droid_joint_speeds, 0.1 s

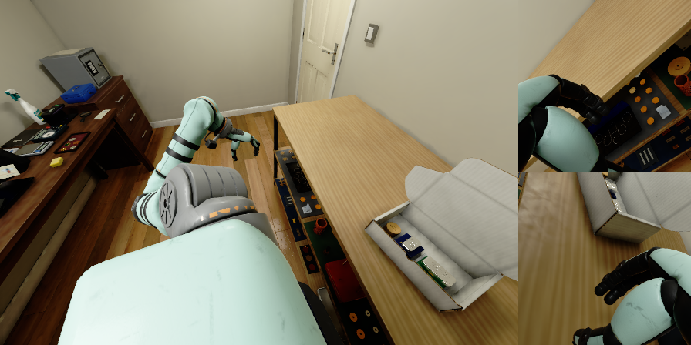R joints 27 76 -40 134 78 -61 35, 348 -208 945, -6 0 -100, 71 71 -4, 37, tips 13 14 105, 18 64 106, 4 64 105. L joints -35 34 71 129 121 -114 16, 151 525 1032, 1 0 -100, -100 5 -1, 61, tips 13 -2 105, 18 -76 105, 3 -76 105. Torso joints 303. Base. Head 69 46. Camera 53 77 1431, 20 65 -73, 93 -36 -6

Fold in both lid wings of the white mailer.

[0.00, 0.00, 0.00, 0.00, 0.00, 0.01, -0.01, 0.54, 0.000, 0.000, 0.000, 0.000, 0.000, 0.000, 0.000, 0.000, 0.000, 0.00, 0.00, 0.00, 0.01, 0.00, 0.00, 0.01, 0.24, 0.000, 0.000, 0.000, 0.000, 0.000, 0.000, 0.000, 0.000, 0.000, 0.000, 0.002, 0.015, 0.11, 0.00, 0.00]
